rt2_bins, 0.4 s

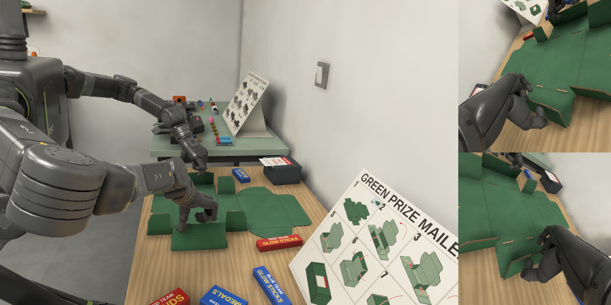R 431 -161 833, 1 1 -100, 76 65 1, 26, tips 24 20 105, 16 78 108, 6 44 75, -10 40 66, -21 39 60. L 458 163 836, 1 -1 -100, -65 76 -2, 25, tips 24 -20 105, 16 -77 107, 6 -44 74, -10 -40 66, -22 -39 60. Base. Camera 342 -895 1325, 21 91 -35, 98 -21 4

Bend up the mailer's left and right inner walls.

0 129 136 127 124 133 129 174 125 125 129 128 128 128 128 128 128 128 128 128 128 128 128 128 120 127 133 133 127 173 124 131 129 128 128 128 128 128 128 128 128 128 128 128 128 128 128 128
